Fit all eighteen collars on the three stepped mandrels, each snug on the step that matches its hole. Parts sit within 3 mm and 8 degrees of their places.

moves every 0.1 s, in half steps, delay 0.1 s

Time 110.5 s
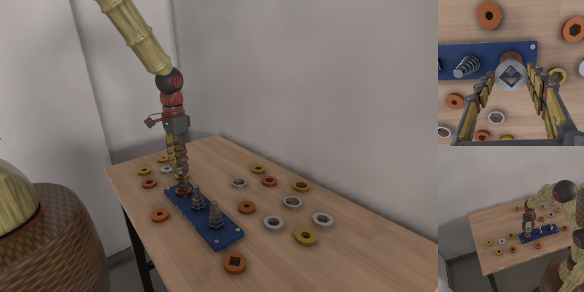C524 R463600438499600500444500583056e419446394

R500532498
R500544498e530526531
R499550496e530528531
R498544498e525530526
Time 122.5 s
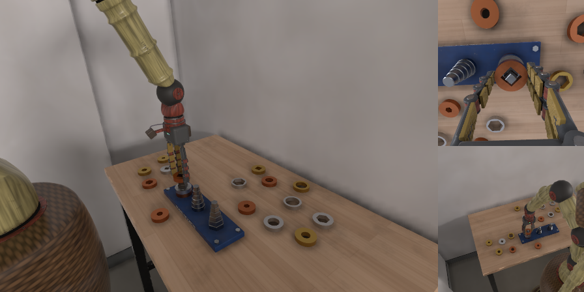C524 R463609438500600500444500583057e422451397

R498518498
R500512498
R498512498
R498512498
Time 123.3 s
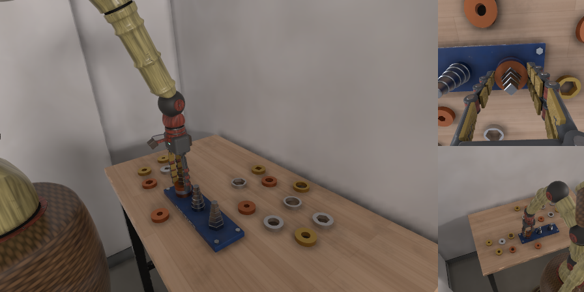C524 R462616438500600500444500583057e426456401

R498498498500500500510
R498498498500500500509
hold
hold
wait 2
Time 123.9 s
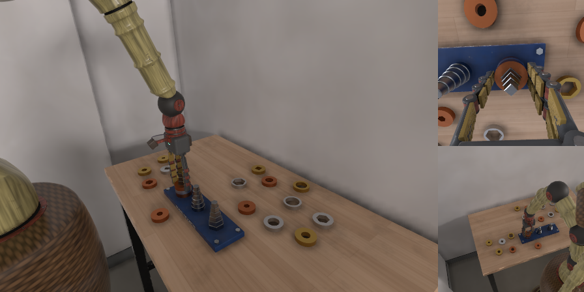C524 R462616438500600500444500583062e426456401

hold
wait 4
R506476501500500500510
R517458506
R540452520500504500500
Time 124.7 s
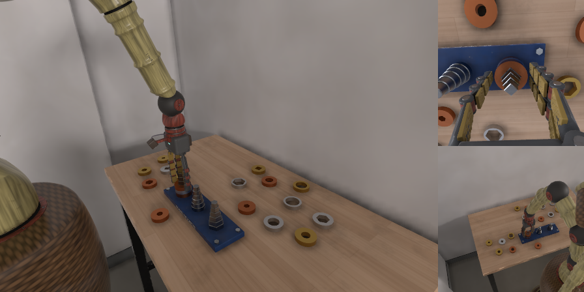C524 R463615439500600500444500583066e425455401

R560460531500508500500
R579474542500512500500
R590488547500518500500
R592498547500522500500
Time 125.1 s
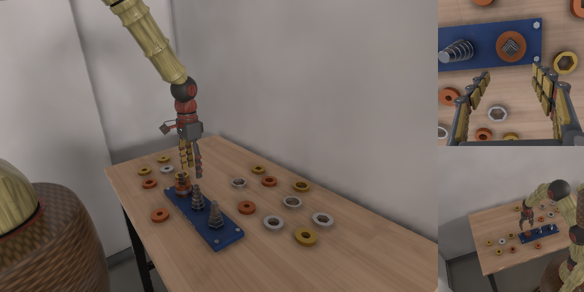C524 R475607445500600500449500586076e428455401

R590502547500522498500
R588506547500524498500
R586510547502526498500
R588514547502526498500
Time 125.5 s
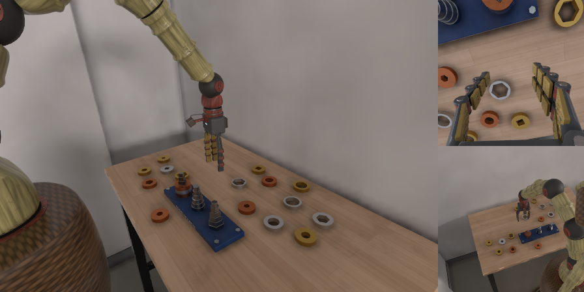C524 R495608456499600499464501593076e439465407

R588518547500526498500
R586522547500524498500
R584524546502522498500
R581524544502520498500
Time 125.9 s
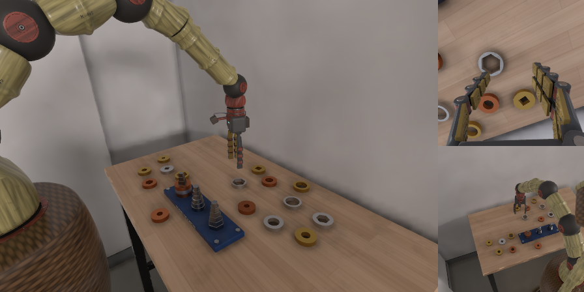C524 R514612467499600499483501599076e450479413

R573524539503516496500
R556522530503512496500
R541518522500508498500
R524512514500504498500
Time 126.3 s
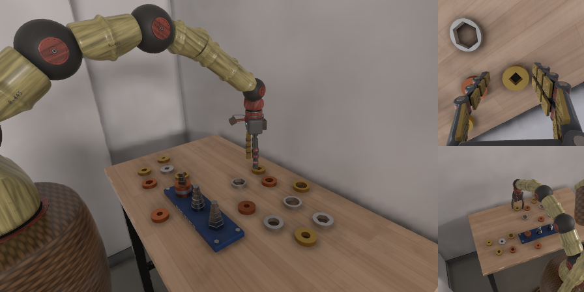C524 R531618476499600500496500600076e459496418

R509508507
R500502502
hold
hold
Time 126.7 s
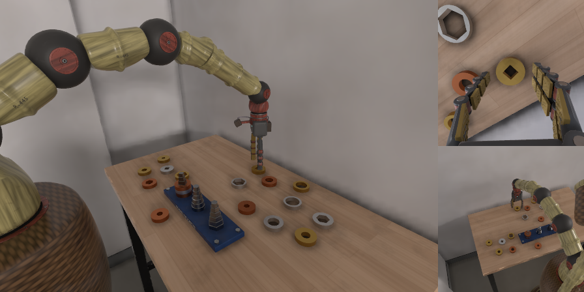C524 R534621478500600500498500600076e461502419

hold
R500514498
R503530496500502500464
R503530496
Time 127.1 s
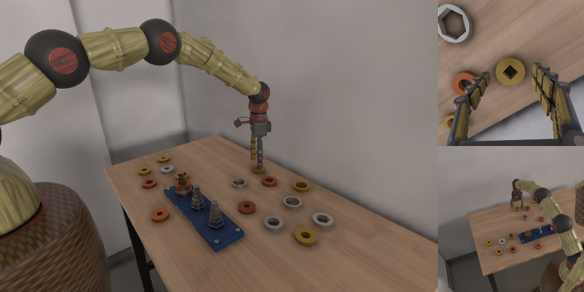C524 R535622478500600500498500600076e461503420

R500516500
R498504500
R496498497
R496496497
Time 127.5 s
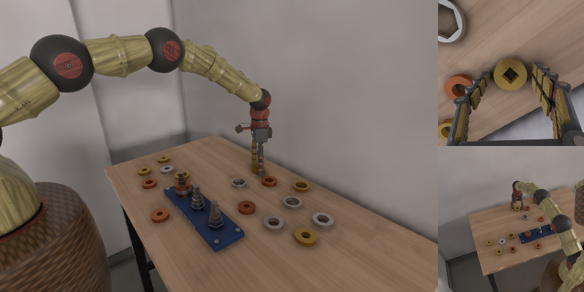C524 R535628478500600500499500600075e462507420

hold
hold
hold
hold
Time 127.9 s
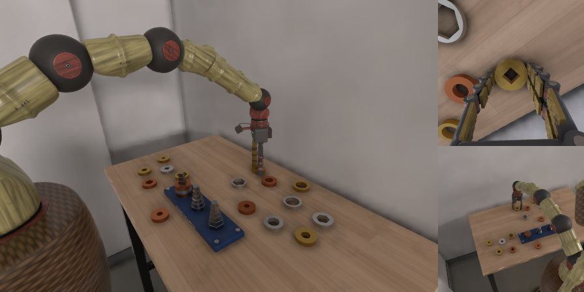C524 R535627478500600500498500600057e462507420

hold
R483482492
R468466483
R449450473500494498500
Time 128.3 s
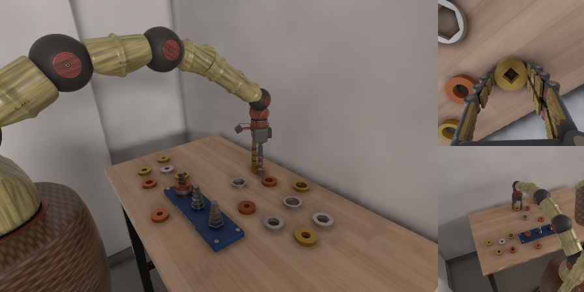C524 R534627477499600500498500600057e462506420

R432446464500488500500
R421448458500486500500
R417452456500482502500
R413456455498478502500
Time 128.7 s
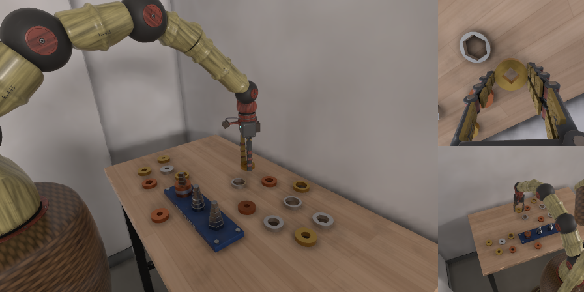C524 R523618471501600501493499600057e454486415

R413458455498478502500
R412458453498476502500
R412458451498474502500
R412460451500474502500
